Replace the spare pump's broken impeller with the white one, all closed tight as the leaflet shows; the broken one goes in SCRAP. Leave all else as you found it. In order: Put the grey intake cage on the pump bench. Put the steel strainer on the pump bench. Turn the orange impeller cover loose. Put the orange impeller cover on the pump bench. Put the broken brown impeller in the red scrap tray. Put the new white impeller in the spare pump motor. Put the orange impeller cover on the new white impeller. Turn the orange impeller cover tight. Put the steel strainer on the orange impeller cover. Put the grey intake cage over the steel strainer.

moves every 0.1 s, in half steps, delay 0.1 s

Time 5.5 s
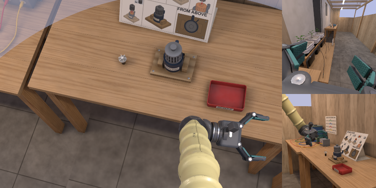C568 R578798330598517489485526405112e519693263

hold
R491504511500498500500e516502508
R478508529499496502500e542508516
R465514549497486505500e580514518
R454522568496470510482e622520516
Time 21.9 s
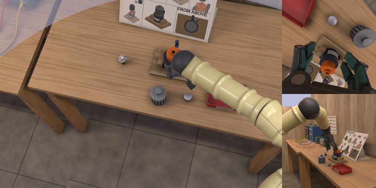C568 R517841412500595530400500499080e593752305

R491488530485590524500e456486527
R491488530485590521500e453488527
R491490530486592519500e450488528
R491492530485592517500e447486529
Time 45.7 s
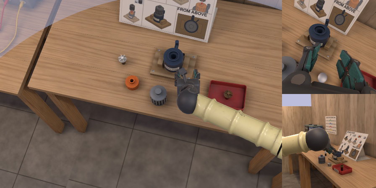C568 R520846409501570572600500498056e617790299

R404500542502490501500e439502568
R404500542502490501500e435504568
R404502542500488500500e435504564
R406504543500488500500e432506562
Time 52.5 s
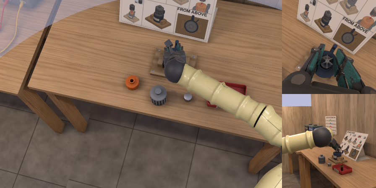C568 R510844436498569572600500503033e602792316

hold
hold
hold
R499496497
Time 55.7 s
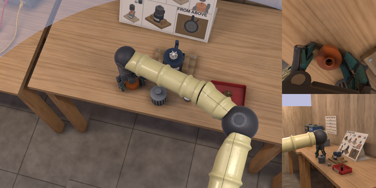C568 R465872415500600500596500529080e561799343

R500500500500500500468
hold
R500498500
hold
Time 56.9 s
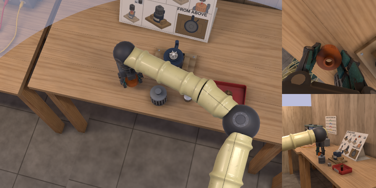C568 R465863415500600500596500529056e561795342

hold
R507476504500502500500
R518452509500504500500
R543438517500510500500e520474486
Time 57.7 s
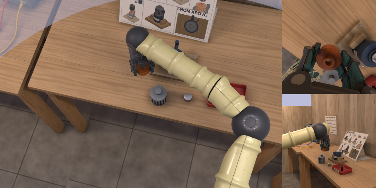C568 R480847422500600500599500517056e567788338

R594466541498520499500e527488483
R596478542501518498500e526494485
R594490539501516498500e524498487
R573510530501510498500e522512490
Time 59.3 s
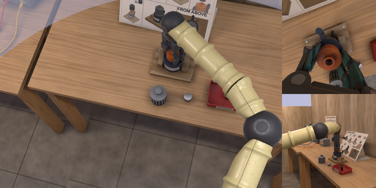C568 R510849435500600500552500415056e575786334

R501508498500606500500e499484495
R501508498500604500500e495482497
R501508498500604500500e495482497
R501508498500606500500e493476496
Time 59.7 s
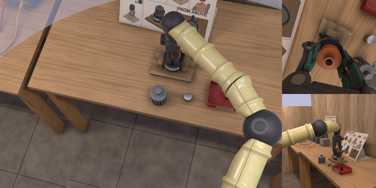C568 R510849435500600500477500403056e574782333

R501508498500606500500e492478498
R501508498497606501500e489474495
R501508498497606501500e488476497
R501508498497606501500e491480495
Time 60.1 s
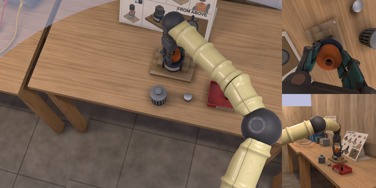C568 R510849435500600500414500449056e572776332

R501508498497606501500e485476498
R501508498499604502500e486474496
R501508498499604502500e486474496
R501506498499606502500e483474497
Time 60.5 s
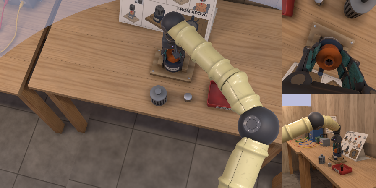C568 R510849435500600500403500525056e569770332

R499506497499606502500
R499506497499606502500e480474497
R499506497499606502500
R499506497499604502500e474470496
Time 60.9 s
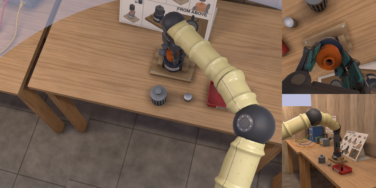C568 R510850435500600500450500587056e564764331

R499506497500604500500e474472496
R499506497500606500500
R498506499499598502500e467470496
R498504499500562500500
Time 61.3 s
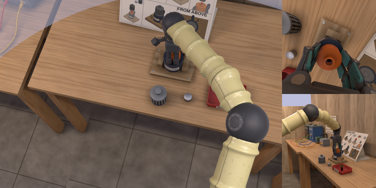C568 R510850435500600500526500597056e558757330

hold
hold
hold
R500500500
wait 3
R500500500500500500511
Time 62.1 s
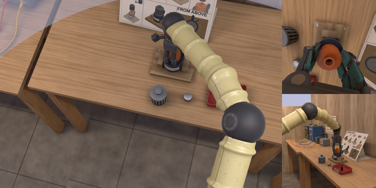C568 R510850435500600501542499591056e555754329

hold
hold
hold
R498500499500484500500
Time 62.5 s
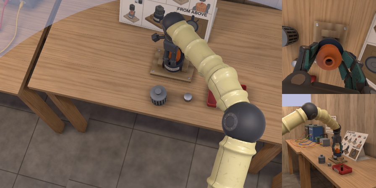C568 R510850435500600501542499591067e555754329

R498502499500442500500e521520504
R498504499500406500500
R503504499500392500500e535536505
R500502500500392500500e535538505
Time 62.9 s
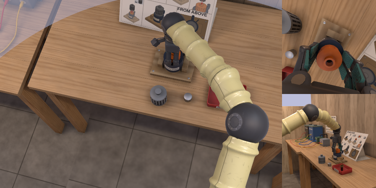C568 R510850435500600500504500600067e559758330

R498500499500392500500e531538507
R500500500501392498500
R500502500501394498500e523532505
R500500500500396500500
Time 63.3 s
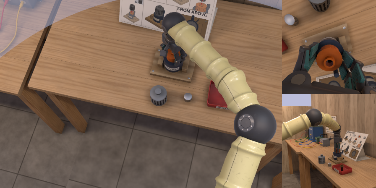C568 R510850435500600500429500571067e565765331

R502500501500396500500e521534504
R500500500500396500500
R498500499501396498500e516530505
R498500499501398498500
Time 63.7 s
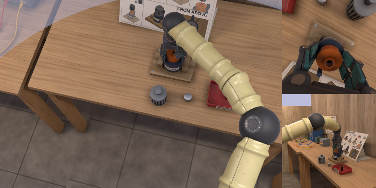C568 R510850435500600500400500499067e570772332

R501502498500398500500e514528504
R500500500500396500500
R500500500500396500500e511526502
R498498499500396500500
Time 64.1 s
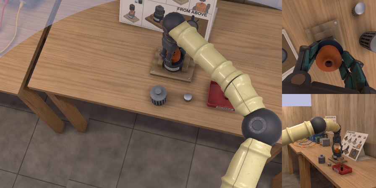C568 R510850435500600500430500429067e573778333

R500502500500396500500e510526504
R500500500501396498500e510526504
R498500499500396500500
R498500499500398500500e506520501
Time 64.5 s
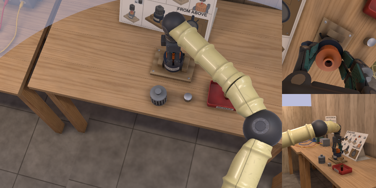C568 R510850435500600500502500400067e575783333

R500498500502398501500
R500502500500396500500e505520503
R500500500500420500483
R500500500500462500500
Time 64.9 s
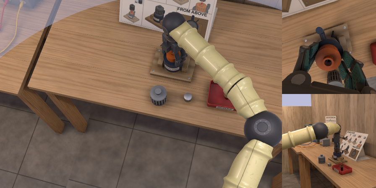C568 R510850435500600500572500431067e576787334

hold
hold
hold
R501500498501500498493
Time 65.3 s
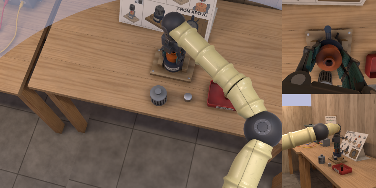C568 R510850435500600500583500444055e576788334

R501500498500524500504e500498500
R501500498500564500500e497492501
R501500498500592500500e496484500
R501500498500600500500e497484498
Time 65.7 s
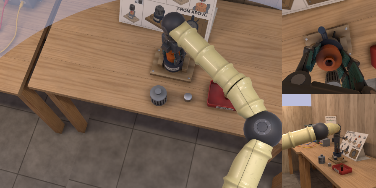C568 R510850435500600500562500422055e576787334

R501500498498600499500
R501500498498602499500e492480498
R501500498500602500500
R501500498500602500500e495480497
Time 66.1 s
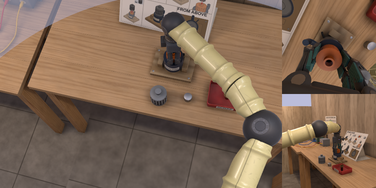C568 R510850435500600500492500400055e574783333

R501500498497602501500
R501500498499600502500e489476498
R501498498499600502500e490476496
R501498498499602502500e490478496
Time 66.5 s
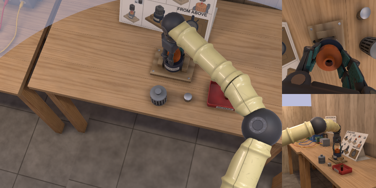C568 R510850435500600500426500433055e573778333

R501498498499602502500
R501498498499602502500e488476497
R501498498499602502500
R499498497499602502500e489476495
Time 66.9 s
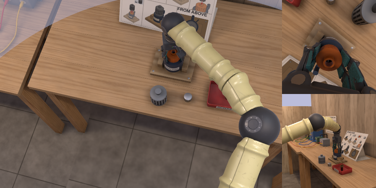C568 R510850435500600500400500502055e570773332

R499498497499602502500
R499498497499602502500e484472495
R499498497499602502500
R499498497501600503500e480468495
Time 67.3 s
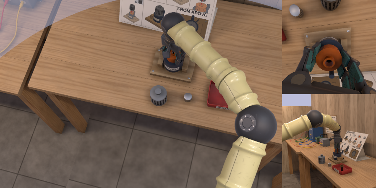C568 R510851435501600500429500570055e566767331

R499498497501594503500e483472494
R499498497502582501500
R499496497502574501500e484476495
R498496499502572501500
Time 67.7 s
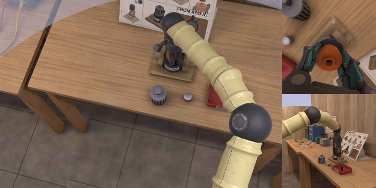C568 R510851435500600500486500599055e561761331

R498496499502572501500
R498496499500572500500e480478495
R498496499500556500500
R499496497502530501500
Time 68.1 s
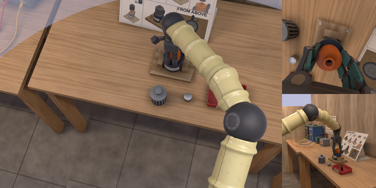C568 R510851435500600500535500594056e556756330

hold
hold
R500498500500500500500
hold
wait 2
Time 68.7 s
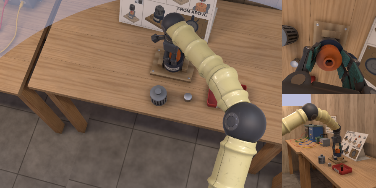C568 R510851435500600500540500591056e556755330

R498498499500500500518
hold
hold
R500500500
R500500500
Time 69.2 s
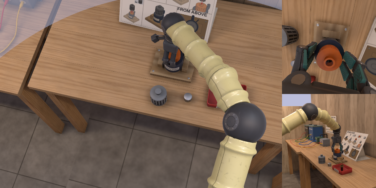C568 R510850435500600501540500591074e556755330

R501480498500504500500
R501456498
R502440497503482499500e508478484
R501436494507454500482e525480478
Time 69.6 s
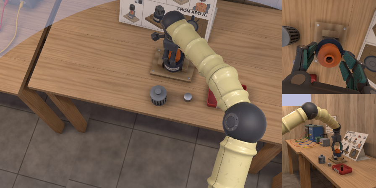C568 R510846435500600501542500591074e555753328

R505450489511430497500e539484475
R505464484513416494500e547490473
R506480478514410492500e553496471
R508490475513410489500e558500470
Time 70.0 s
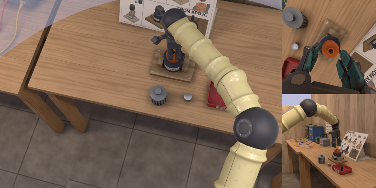C568 R511835433500600508495492600056e563749323

R509498470515410488500e558504470
R508504472514410485500e555506471
R508510472513410482500e552510473
R507512474514410481500e551512475
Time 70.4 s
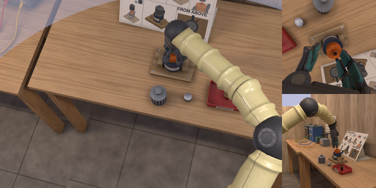C568 R513834427500598519432486572056e575750316

R509514473514412478500e548514475
R509514473513412475500e545514476
R507514474512414472500e540512477
R507516474513414471500e537512478
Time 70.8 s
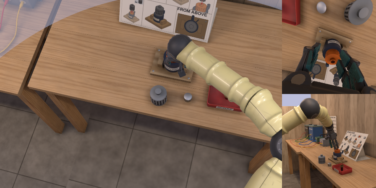C568 R515837421500596529401496511056e586752311

R506516475514414469500e535510477
R507516476514416466500e532510478
R507518476514416462500e527506479
R506518475515418460500e525504478
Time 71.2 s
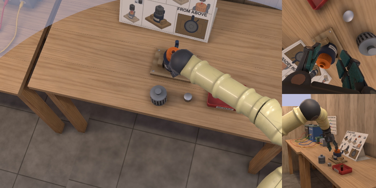C568 R516841416500592539416521450056e593754306

R506516475513420459500e521498478
R507518476513420456500e517496480
R507518476512420453500e514492481
R506518475513422452500e510488480
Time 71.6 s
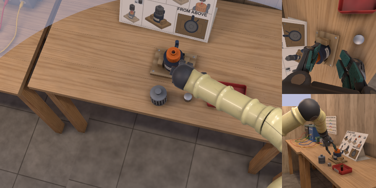C568 R518845410500587549471547417056e598754301

R507518476514424450500e505484480
R507518476513426447500e500480481
R507518476512428446500e493474484
R506518475513428445500e488470485
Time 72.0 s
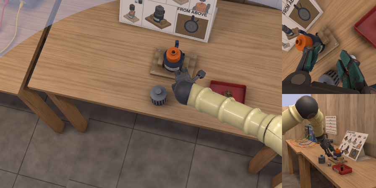C568 R520849405501581558539553425056e599751297

R506516475512430442500e484468488
R506518475511432439500e480468490
R508520472511434439500
R509522466512438442500
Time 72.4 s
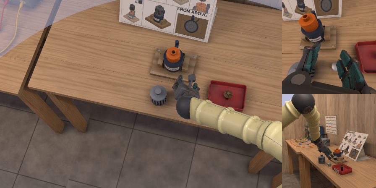C568 R521853400502574567589529465056e596744294

R510522461509458459500
R509520466503482480500
R506514478
R502504492500500500500
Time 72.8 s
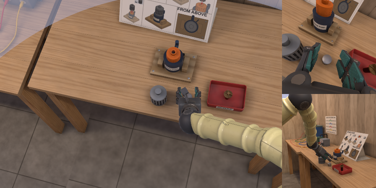C568 R524857392501569572600500498056e595741292

hold
R500500500
hold
R500510512
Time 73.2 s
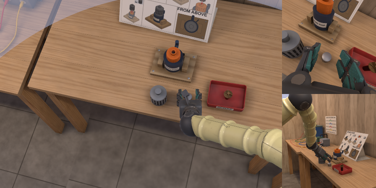C568 R524858391501569572600500498056e595741291

R500522523
R500536526e501532533
R499544521e505540534
R500540512e507538527
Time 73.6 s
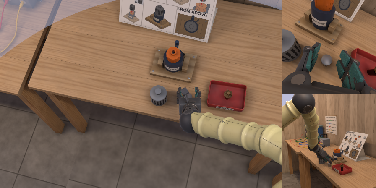C568 R524864396501570572600500498056e595745296

R500528504e507528516
R500512500e505516508
Re501506503
R500500500
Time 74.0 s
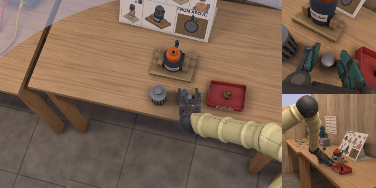C568 R524869397501569572600500498056e596751300

R500500500500500500467
hold
hold
hold
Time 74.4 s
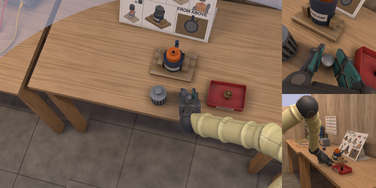C568 R524869397501569572600500498032e597751300

hold
R499484502
R499464502e491472485
R498458499e489466479
